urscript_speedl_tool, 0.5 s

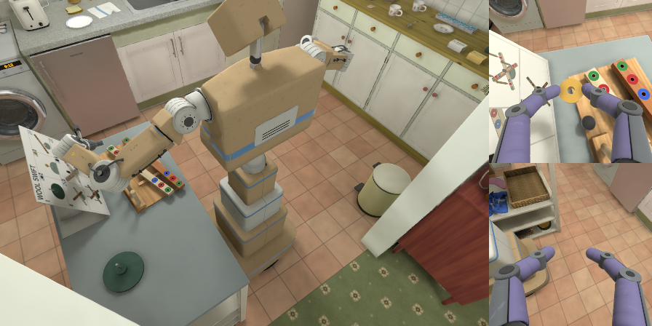R 115 970 1313, -76 65 -11, -14 0 99, 41, tips 0 -29 146, 0 28 147. L -662 951 804, -28 72 63, 91 0 41, 26, tips 0 22 145, 0 -20 145. Base. Camera 1100, 1 80 60, 100 -1 0

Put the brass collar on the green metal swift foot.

speedl(in_tool([0.000, 0.000, 0.000, 0.00, 0.00, 0.00]), a=5) # right
rq_move(171) # right
set_thumb([0.000, 0.000, 0.000]) # right
set_index([0.000, 0.000, 0.000]) # right
speedl(in_tool([0.000, 0.000, -0.001, 0.00, 0.00, 0.00]), a=5) # left
rq_move(232) # left
set_thumb([0.000, 0.000, 0.000]) # left
set_index([0.000, 0.000, 0.000]) # left
set_base([-0.005, -0.063, 0.396])
